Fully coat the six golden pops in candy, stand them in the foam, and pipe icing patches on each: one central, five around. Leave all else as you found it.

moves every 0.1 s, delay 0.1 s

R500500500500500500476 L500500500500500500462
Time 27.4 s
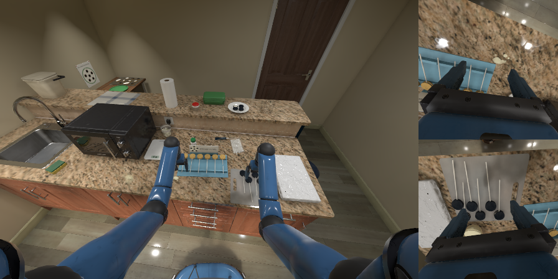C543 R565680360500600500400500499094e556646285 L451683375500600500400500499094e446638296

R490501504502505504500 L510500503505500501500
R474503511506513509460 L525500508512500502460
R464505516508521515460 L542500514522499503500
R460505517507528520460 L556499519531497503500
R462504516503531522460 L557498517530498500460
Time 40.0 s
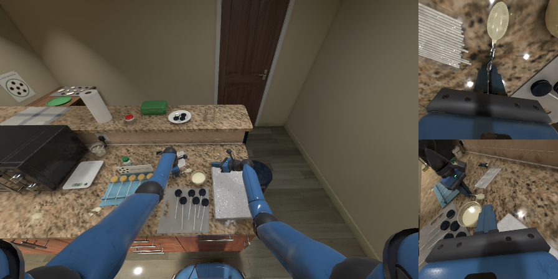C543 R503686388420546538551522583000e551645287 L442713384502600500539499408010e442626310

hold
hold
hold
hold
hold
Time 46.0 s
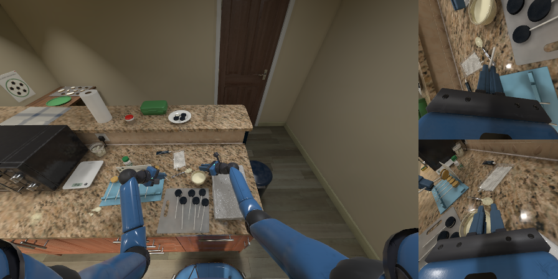C543 R484692387419546537551522583015e544643289 L433682366546573550467566433003e435653263

L520487510489484467500
L519487510487486467500
L519487509485487467500
L518488509484488468500
L519489510483490468500
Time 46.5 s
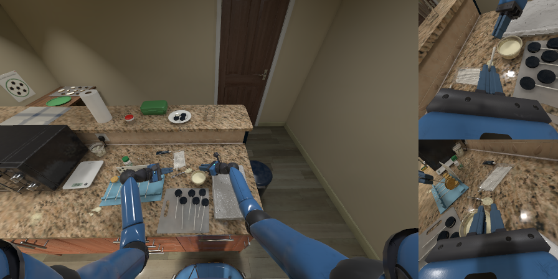C543 R484692387419546537551522583015e544643289 L444674372571546553533545417003e433652267

L519489510482491468500
L519490510480492469500
L519492510479494469500
L519495511478494470500
L519500510477495471500
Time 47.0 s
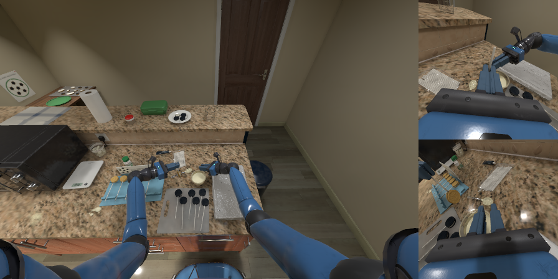C543 R484692387419546537551522583015e544643289 L455669378583519552555484418003e433650272

L518506510475495472500
L514511509474495473500
L509517506474495475500
L505519504477494479500
L502513501486496488500
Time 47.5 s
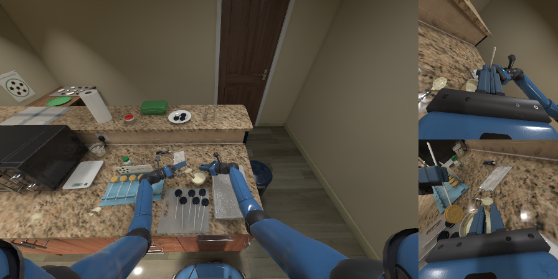C543 R484692387419546537551522583015e544643289 L462675382583502555538425446003e434649276

L500505499495499496500
hold
L500499500
R500501499
R500507498
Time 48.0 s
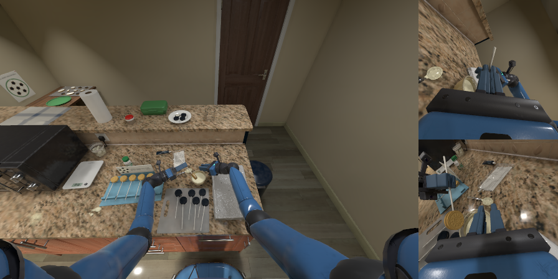C543 R484692387419546537551522583015e544643289 L463678383582501557533418454003e434649277

R499514497
R498517497
R498516497
R499510498
hold
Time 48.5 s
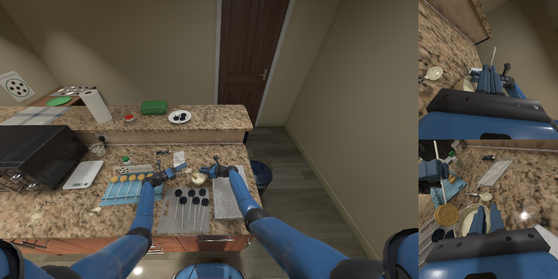C543 R484699386419546537551522583015e543642290 L463678383582501557533418454003e434649277

hold
R500499499500500500485
hold
hold
hold
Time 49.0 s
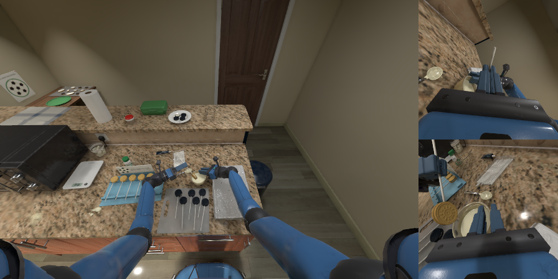C543 R483700385419546537551522583007e543642291 L463678383582501557533418454003e434649277

hold
hold
R499499499501500498500
R498497498503500497500
R497495497504500496500
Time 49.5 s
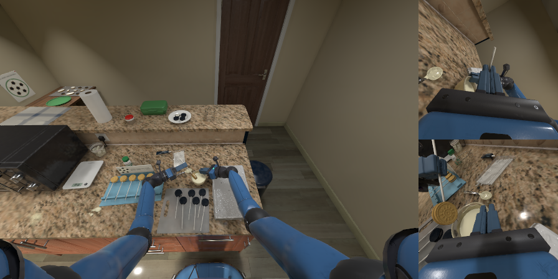C543 R483700385420547538551520583006e543643290 L463678382582501557533418454003e434649276

R496494497505500494500
R496492497506500493500
R496491496506501493500
R496492496506501493500
R496494496506500493500
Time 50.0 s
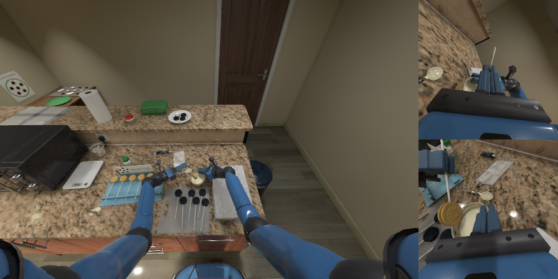C543 R481697383427553544553504584006e542647281 L463678382582501557533418454003e434649276

R496494497505500495500
R497496497503500497500
R499497498501500498500
hold
hold
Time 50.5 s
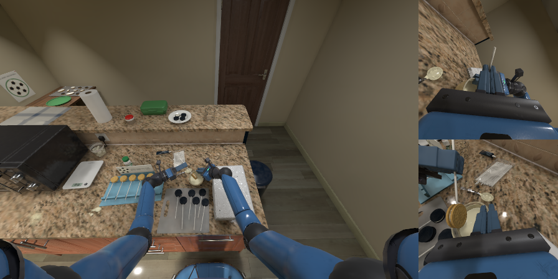C543 R480695382432556547553493584005e541648278 L463678382582501557533418454003e434649276

hold
hold
hold
hold
hold
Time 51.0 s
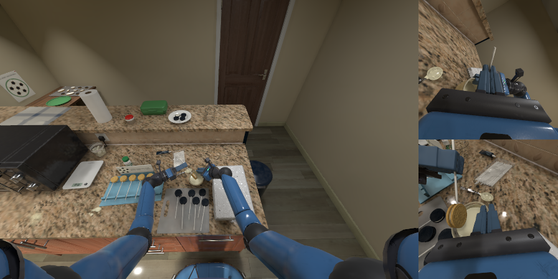C543 R480695382432556547553494584005e541648278 L463678382582501557533418454003e434649276

hold
hold
hold
hold
hold
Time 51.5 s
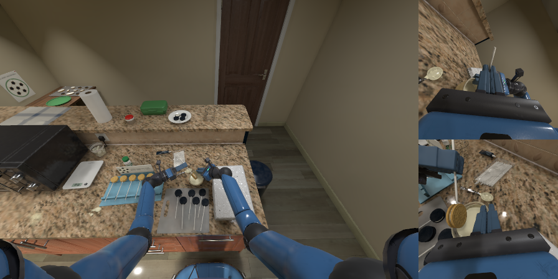C543 R480695382432556547553494584005e541648279 L463678382582501557533418454003e434649276

L500501499
L500510499500499503500
L500519499499498505500
L501522499499499504500
L501522499
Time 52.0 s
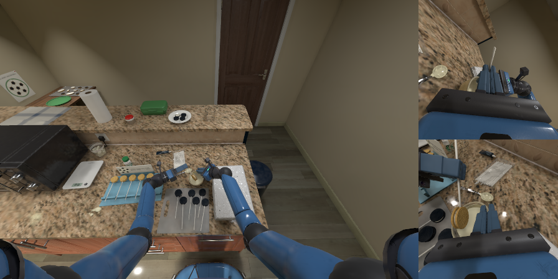C543 R480695382432556547553494584005e541648279 L463683382581505558538419455003e434648277

L500521500500499501500
L500518500
L500510499
L500503499
hold
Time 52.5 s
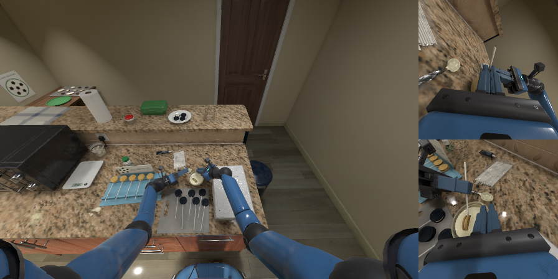C543 R480695382432556547553494584005e541648278 L463692382581506559539420455003e433646281

hold
hold
R500499500 L500496500501501500500
L503482499506504500500
L506466498514508501500
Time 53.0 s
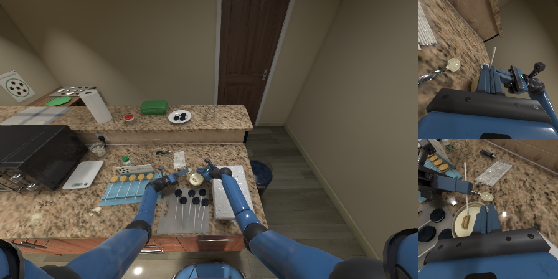C543 R480695382432556547553494584005e541648279 L463692382581506559539420455003e433646282

L510461493522509507500
L513462488529509514500
L516472483531507519500
L517482481531505521500
L518490479531505521500
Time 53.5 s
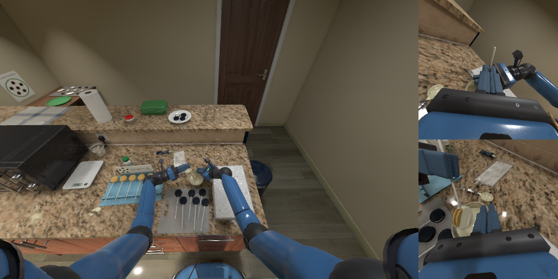C543 R480695382432556547553494584005e541648279 L469674378588500547542455421003e435649276

L517495479530505522500
L517499479529504523500
L518503479529504523500
L517507480528505524500
L516510481528506524500
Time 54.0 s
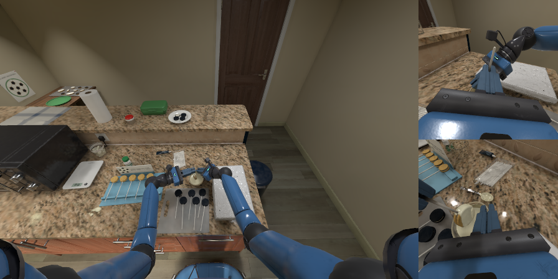C543 R480695382432556547553494584005e541648279 L479672365589516543537530412003e440654260

L514514482527507525500
L512518484526508525500
L509525486524509525500
L506532488521509525500
L502537492511507518500
